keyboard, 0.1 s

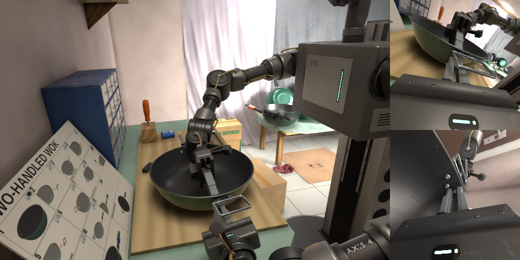R 32 390 522, 21 28 -94, -4 -95 -30, 12. L 42 406 484, -16 -1 99, 96 -23 15, 7. Base. Camera 475, -2 36 93, 100 5 0

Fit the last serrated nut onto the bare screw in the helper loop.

L> w1 x7
